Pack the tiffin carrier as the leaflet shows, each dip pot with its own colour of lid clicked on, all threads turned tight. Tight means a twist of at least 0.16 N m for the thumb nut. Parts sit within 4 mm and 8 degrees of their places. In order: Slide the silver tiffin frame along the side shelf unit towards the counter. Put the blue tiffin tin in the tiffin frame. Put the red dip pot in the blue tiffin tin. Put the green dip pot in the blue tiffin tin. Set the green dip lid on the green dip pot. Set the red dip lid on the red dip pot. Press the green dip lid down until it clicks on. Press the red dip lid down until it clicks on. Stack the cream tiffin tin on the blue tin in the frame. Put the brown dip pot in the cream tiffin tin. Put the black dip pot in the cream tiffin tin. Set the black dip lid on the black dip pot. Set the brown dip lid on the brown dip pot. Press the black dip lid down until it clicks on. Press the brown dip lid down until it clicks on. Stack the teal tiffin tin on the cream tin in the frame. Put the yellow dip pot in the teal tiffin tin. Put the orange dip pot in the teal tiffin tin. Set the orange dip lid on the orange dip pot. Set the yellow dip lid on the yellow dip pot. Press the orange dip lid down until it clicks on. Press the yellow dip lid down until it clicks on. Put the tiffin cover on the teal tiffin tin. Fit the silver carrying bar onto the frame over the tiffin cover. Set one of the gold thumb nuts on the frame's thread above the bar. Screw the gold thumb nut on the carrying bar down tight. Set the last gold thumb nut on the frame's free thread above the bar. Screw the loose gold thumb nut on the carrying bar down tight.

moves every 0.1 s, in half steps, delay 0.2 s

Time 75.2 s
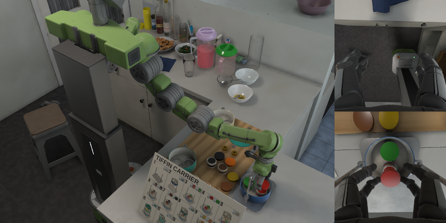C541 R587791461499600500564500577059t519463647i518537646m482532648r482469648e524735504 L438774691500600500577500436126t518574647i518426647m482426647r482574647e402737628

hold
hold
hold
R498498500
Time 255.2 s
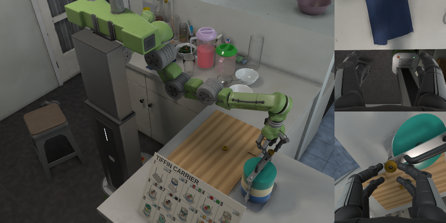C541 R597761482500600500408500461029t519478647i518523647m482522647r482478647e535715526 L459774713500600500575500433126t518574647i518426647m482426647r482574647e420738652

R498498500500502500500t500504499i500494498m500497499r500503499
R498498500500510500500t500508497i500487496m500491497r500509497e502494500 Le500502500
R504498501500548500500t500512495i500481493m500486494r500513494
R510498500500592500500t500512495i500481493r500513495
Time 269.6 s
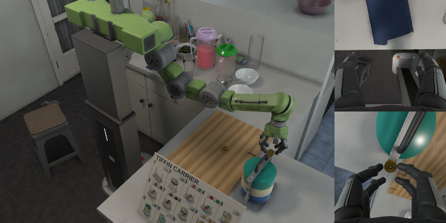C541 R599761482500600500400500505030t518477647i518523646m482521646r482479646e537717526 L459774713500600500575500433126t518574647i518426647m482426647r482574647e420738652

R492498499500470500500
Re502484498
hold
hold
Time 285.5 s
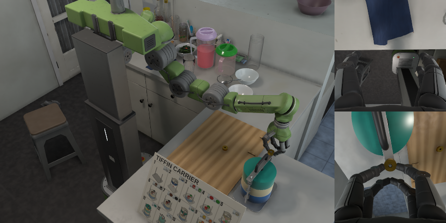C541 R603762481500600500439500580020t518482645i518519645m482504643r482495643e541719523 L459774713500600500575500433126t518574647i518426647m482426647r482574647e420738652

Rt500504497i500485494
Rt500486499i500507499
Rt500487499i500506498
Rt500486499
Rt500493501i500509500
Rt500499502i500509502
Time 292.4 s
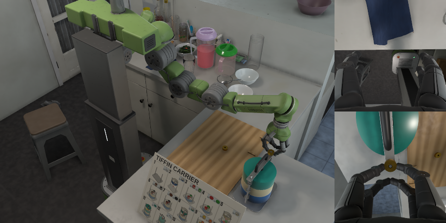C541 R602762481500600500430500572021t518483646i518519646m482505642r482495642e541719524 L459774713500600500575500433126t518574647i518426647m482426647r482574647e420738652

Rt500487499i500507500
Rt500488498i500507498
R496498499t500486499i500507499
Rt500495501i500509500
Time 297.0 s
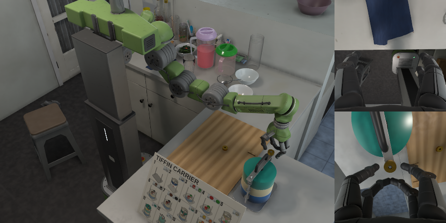C541 R602761480500600500440500580047t518469647i518531647m482505642r482495641e541719523 L459774713500600500575500433126t518574647i518426647m482426647r482574647e420738652

R491498506500440500500t500506500i500494500m500519505r500481505
R491498506500452500500m500519505r500481505
R494498503500480500500t500506500i500494500
hold
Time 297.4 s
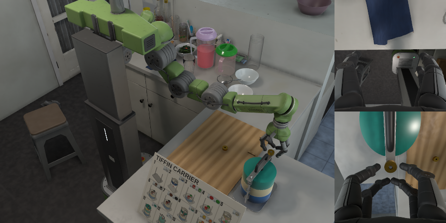C541 R601762481500600500421500561037t518473647i518527647m482517645r482483645e540719524 L459774713500600500575500433126t518574647i518426647m482426647r482574647e420738652

Rm500502500
Rt500503500i500497500m500497500r500502500
R496498501500502498500t500506500i500494500m500491500r500508500
Rm500490500r500510500
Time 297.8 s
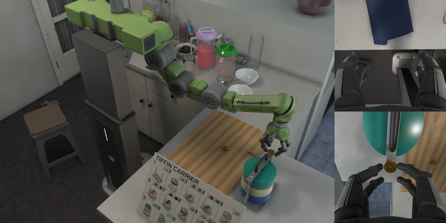C541 R602762481500600500419500559029t518477647i518523647m482523647r482476647e540719524 L459774713500600500575500433126t518574647i518426647m482426647r482574647e420738652

R496498501500502500500t500506500i500499500m500494500r500505500
R498498500500502500500t501501499m500496500r500505500
R498498500500502500500t501511496i500484494m500488495r500512495
R496498501500504500500t500520491i500470487m500475487r500525488
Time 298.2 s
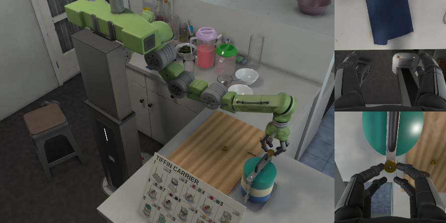C541 R601761481500600500420500560025t518481648i518521647m482515647r482484647e540719524 L459774713500600500575500433126t518574647i518426647m482426647r482574647e420738652

R496498499500508500500t500527486i500461478m500468479r500532480
R498496498500514500500i500462480m500476485r500524485
R500496498500520500500t500528486i500462479m500476485r500524485
R500496498500522500500
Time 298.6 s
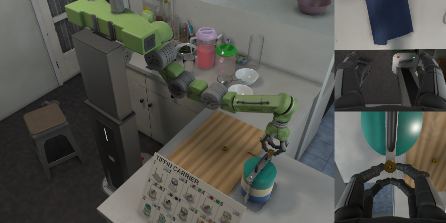C541 R602762481500600500423500563021t518482646i518519646m482505642r482495642e540719524 L459774713500600500575500433126t518574647i518426647m482426647r482574647e420738652

R498496498
hold
hold
Rt500490500i500505500
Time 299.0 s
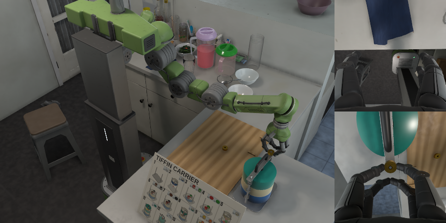C541 R602762481500600500430500571021t517483646i518519646m482505642r482495642e541719524 L459774713500600500575500433126t518574647i518426647m482426647r482574647e420738652

Rt500487499i500507500
Rt500488498i500507499
Rt500486499i500507499
R498500500500502500500t501495501i500509500
Rt501499502i500506501
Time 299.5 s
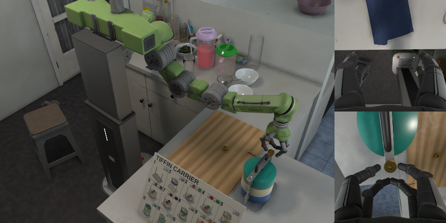C541 R602761481500600500430500571038t517471645i518525646m482505642r482495642e541719523 L459774713500600500575500433126t518574647i518426647m482426647r482574647e420738652

Ri500503501
Rt501502501
Rt501501500
hold
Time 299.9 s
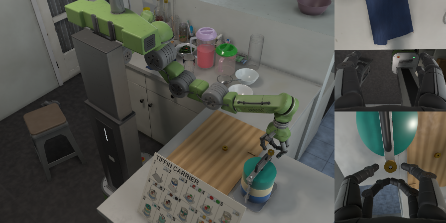C541 R602762481500600500431500572048t518468647i518531647m482505642r482495642e541719523 L459774713500600500575500433126t518574647i518426647m482426647r482574647e420738652

hold
R496476501t500505500i500496500m500518504r500481504
R492456503500502498500m500524505r500477505
R481446519500512498500t500504500
R464456542500526500500m500514502
R446482565500540502500r500495500
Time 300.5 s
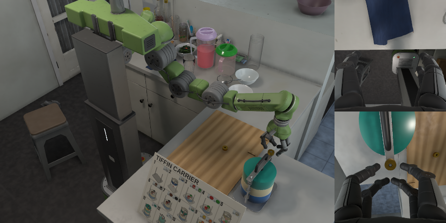C541 R602757481500600500431501572041t519472647i518529647m482514644r482485645e541717524 L459774713500600500575500433126t518574647i518426647m482426647r482574647e420738652

R432514580502552502500
R430548580502558502500
R434570571502558502500r500501500
R439586564503556504500m500499500
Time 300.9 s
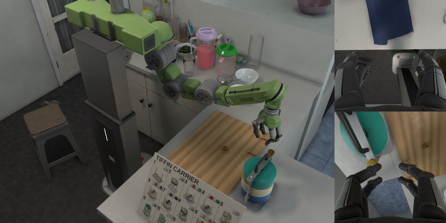C541 R592754493501600499452501588038t519473647i518527647m482528647r482472647e532720532 L459774713500600500575500433126t518574647i518426647m482426647r482574647e420739652

R443592560503554504500
R442596556502552502500
R442596556502552502500
R442596556502552502500
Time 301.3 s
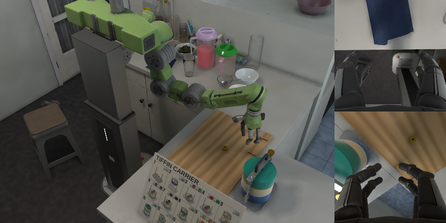C541 R579772508501600499494501600038t519473647i518527647m482527647r482473647e515740546 L459774713500600500575500433126t518574647i518426647m482426647r482574647e420738652

R446592555502550502500
R453580548502544502500
R461564537500536502500
R474544524500524500500
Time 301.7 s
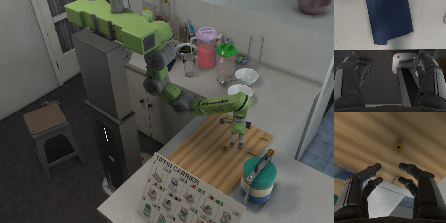C541 R569789518500600499526501597038t519473647i518527647m482527647r482473647e506754552 L459774713500600500575500433126t518574647i518426647m482426647r482574647e420738652

R484528515502514500500
R491512506502506500500
hold
hold
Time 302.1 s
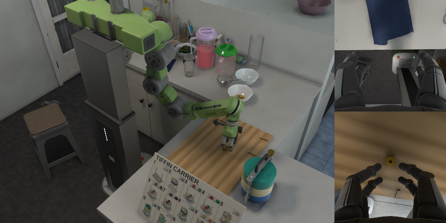C541 R563799524500600499544500590038t519473647i518527647m482527647r482473647e499763557 L459774713500600500575500433126t518574647i518426647m482426647r482574647e420738652

hold
hold
hold
R500500498
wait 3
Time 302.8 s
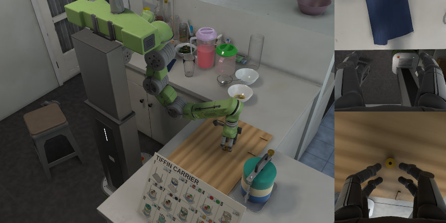C541 R563800524500600500545500589038t519473647i518527647m482527647r482473647e499763557 L459774713500600500575500433126t518574647i518426647m482426647r482574647e420738652

R500514500
R500528502
R500530500e496510503
R500524500e496504503
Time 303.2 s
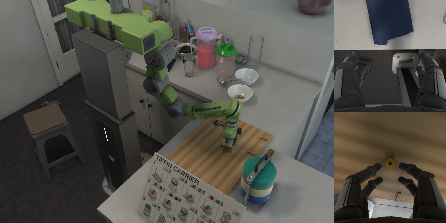C541 R563802524500600500545500589038t519473647i518527647m482527647r482473647e499764557 L459774713500600500575500433126t518574647i518426647m482426647r482574647e420738652

hold
hold
R496498499
hold
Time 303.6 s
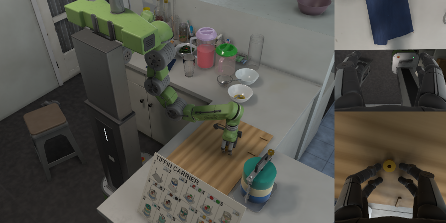C541 R564806524500600500545500589038t519473647i518527647m482527647r482473647e498766557 L459774713500600500575500433126t518574647i518426647m482426647r482574647e420738652

Rt500503500i500497500m500497500r500503500
Rt500509500i500491500m500492500r500509500
Rt500502500i500498500m500498500r500502500
Rt500506498i500492498m500492498r500508498
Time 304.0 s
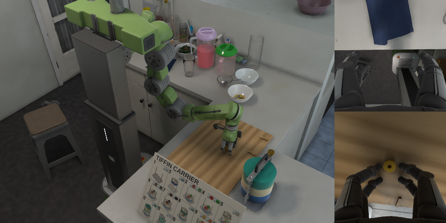C541 R563806524500600500545500589036t519475647i518526647m482526647r482474647e498766557 L459774713500600500575500433126t518574647i518426647m482426647r482574647e420738652

Rt500504500i500497500m500497500r500503500
Ri500495500m500496500r500505500
Rt500498501i500501501m500497501r500503501
Rt500502499i500497499m500498500r500502500
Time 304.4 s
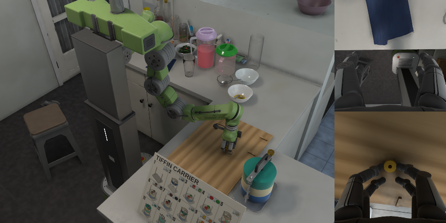C541 R564806524500600500545500589025t519480647i518521647m482519646r482481646e498766557 L459774713500600500575500433126t518574647i518426647m482426647r482574647e420738652

R498496498t500507497i500490496m500493497r500507497
R499472492500502500500t500512496i500484494m500487495r500513494
R499444482500504500500t500512496i500483494m500487495r500513494
R501420457500508500500t500512496i500483494m500490496r500510496
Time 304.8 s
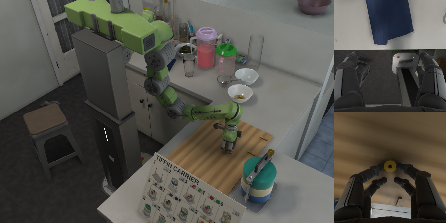C541 R563805524500600500545500589023t519481646i518520646m482515645r482486645e498766557 L459774713500600500575500433126t518574647i518426647m482426647r482574647e420738652

R501406433500514500500t500512496m500495498r500505499
R503402417500516500500i500483494
R502406411500518500500
R503410406500518500500
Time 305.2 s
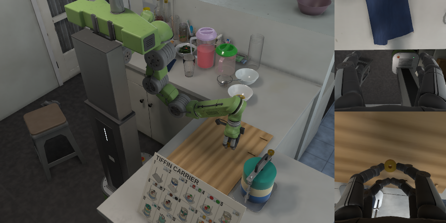C541 R564789514500600500551500586022t519482646i518519646m482507642r482494642e502757553 L459774713500600500575500433126t518574647i518426647m482426647r482574647e420738652

R505410404498520500500
R503412402498520500500
R503414402498520500500
R503416402500520500500
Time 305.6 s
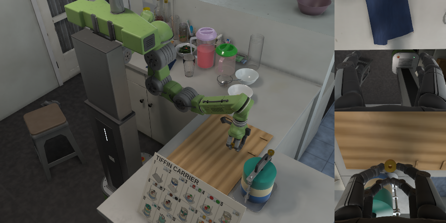C541 R565770494500600500562500578022t519482647i518519646m482507642r482494642e510738542 L459774713500600500575500433126t518574647i518426647m482426647r482574647e420738652

R505416402500520498500
R506420400498522498500
R508426395498526498500
R515442388498530500500
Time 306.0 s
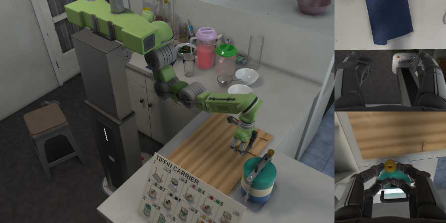C541 R567754474500600501573500569022t519482647i518519646m482507642r482494642e517720528 L459774713500600500575500433126t518574647i518426647m482426647r482574647e420738652

R520462385498534498500
R523490391498534498500
R525512401498532498500
R521534428496522499500
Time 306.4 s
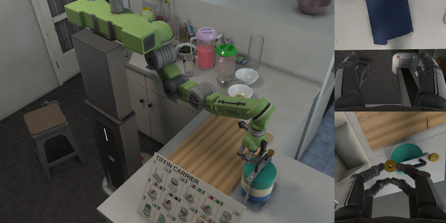C541 R570743451499600501586500551022t519482647i518519646m482507642r482494642e525707510 L459774713500600500575500433126t518574647i518426647m482426647r482574647e420738652

R518554459495512497500
R512556484
R505542495
R500524500
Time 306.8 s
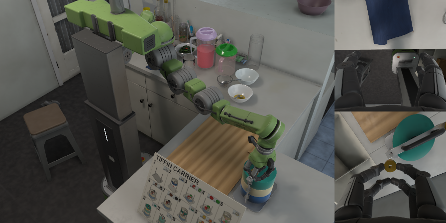C541 R575751438499600502592501539022t519482647i518519646m482507642r482494642e530704499 L459774713500600500575500433126t518574647i518426647m482426647r482574647e420738652

hold
R498500500498500498500
hold
hold
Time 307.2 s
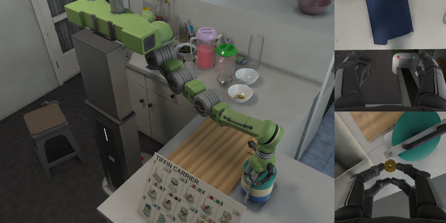C541 R575755438500600500592500539022t519482647i518519646m482507642r482494642e530707499 L459774713500600500575500433126t518574647i518426647m482426647r482574647e420738652

R498498502
hold
R497498507
R492500515
R488502524
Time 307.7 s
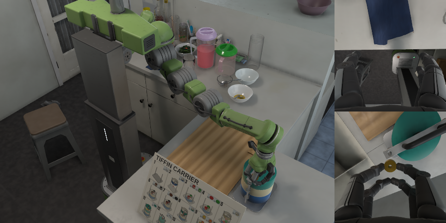C541 R575756438500600500592500539022t519482647i518519646m482507642r482494642e530708499 L459774713500600500575500433126t518574647i518426647m482426647r482574647e420738652

R488502524
R489502520
R492502511
R495506505
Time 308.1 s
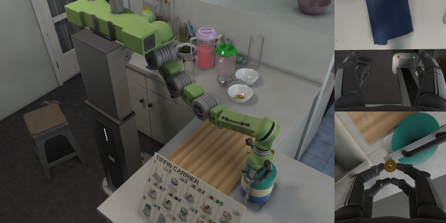C541 R574756442500600499592500539022t519482647i518519646m482507642r482494642e529715502 L459774713500600500575500433126t518574647i518426647m482426647r482574647e420738652

R498508500
R498512500
R498512500
R496512501
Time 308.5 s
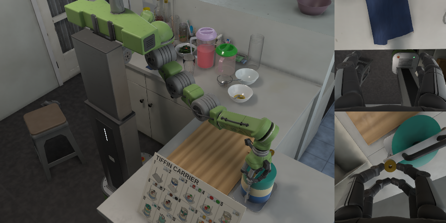C541 R573758443500600500592500539022t519482647i518519646m482507642r482494642e529716502 L459774713500600500575500433126t518574647i518426647m482426647r482574647e420738652

hold
hold
R498498500
hold
